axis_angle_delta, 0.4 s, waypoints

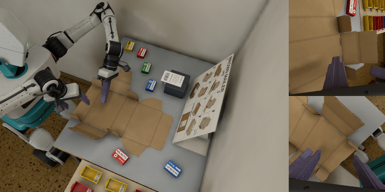R 349 29 168, 1 24 -97, -78 -60 -16, 88. L 413 129 111, 7 -60 -80, 9 -79 60, 0. Base. Camera 823 -247 1010, -24 47 -85, 87 49 3

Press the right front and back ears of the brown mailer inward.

right position: -3.1 -1.9 -3.7; rotation: -0.13 0.27 -0.96 25.0
left position: 0.6 -3.9 -4.1; rotation: -0.99 -0.15 -0.01 7.0; gripper: 0.1
base: 0.0 0.0 0.0
